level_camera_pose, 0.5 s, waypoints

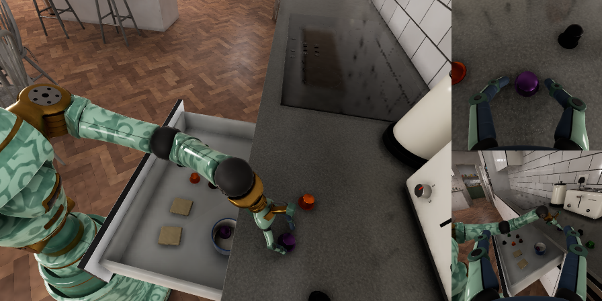R -233 215 35, 65 7 76, 76 1 -65, 83, tips 0 -50 96, 0 49 97. L 130 439 159, 63 70 -34, -48 0 -88, 42, tips 0 27 96, 0 -26 97. Camera 1376, 2 75 66, 100 -2 0
R442554259565507576576501435083t500500500i500500500 L532610290563570466452500412042t500500500i500500500

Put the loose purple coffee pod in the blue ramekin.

L532610290563570466452500412031t500495500i500505500
